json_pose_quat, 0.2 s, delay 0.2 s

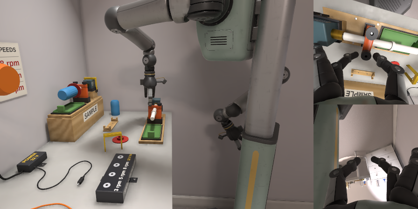R -41 -223 717, -61 -17 -78, 10 -99 14, 25, tips 0 -22 145, 23 102 129, 0 21 146, -23 101 131. L 457 -11 962, 0 0 -100, -61 79 0, 35, tips 0 27 145, 23 -101 131, 0 -26 146, -23 -102 129. Base. Camera -167 845 1241, 54 -80 -27, -83 -56 -1
{"right": {"position": [-0.041, -0.223, 0.717], "rotation": [0.082, 0.942, 0.027, -0.324], "gripper": 0.025, "thumb": [0.000, -0.022, 0.145], "index": [0.023, 0.102, 0.129], "middle": [0.000, 0.021, 0.146], "ring": [-0.023, 0.101, 0.131]}, "left": {"position": [0.457, -0.011, 0.962], "rotation": [0.001, 0.324, -0.946, -0.001], "gripper": 0.035, "thumb": [0.000, 0.027, 0.145], "index": [0.023, -0.101, 0.131], "middle": [0.000, -0.026, 0.146], "ring": [-0.023, -0.102, 0.129]}, "base": [0.000, 0.000, 0.000]}

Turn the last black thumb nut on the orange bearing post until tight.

{"right": {"index": [0.023, 0.102, 0.130], "ring": [-0.023, 0.103, 0.128]}, "left": {"position": [0.458, -0.011, 0.962], "rotation": [0.001, 0.323, -0.946, -0.001], "gripper": 0.023, "thumb": [0.000, 0.020, 0.145], "index": [0.023, -0.103, 0.129], "middle": [0.000, -0.019, 0.146]}}
